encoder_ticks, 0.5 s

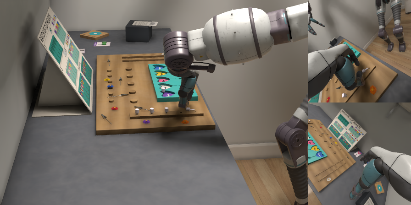R joints 26 143 -35 123 -22 7 153, 537 -546 283, 0 0 -100, 100 0 0, 119, tips 21 -14 152, 30 130 154, 6 130 155. L joints 111 32 -102 69 133 -77 -108, 762 109 54, 2 -12 -99, 67 74 -7, 12, tips 24 -36 133, 26 -81 135, 8 -54 93. Torso joints 441. Camera 1542 1374 696, -43 -81 -40, -88 47 0
2348,3673,1651,3447,1799,2124,3784,119,21,-14,152,30,130,154,6,130,155,3307,2415,891,2837,3561,1175,824,12,24,-36,133,26,-81,135,8,-54,93,441

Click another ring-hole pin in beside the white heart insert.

2347,3673,1652,3447,1799,2124,3784,119,21,-14,152,30,130,154,6,130,155,3297,2420,895,2840,3556,1185,821,11,24,-36,133,26,-80,135,8,-54,93,441
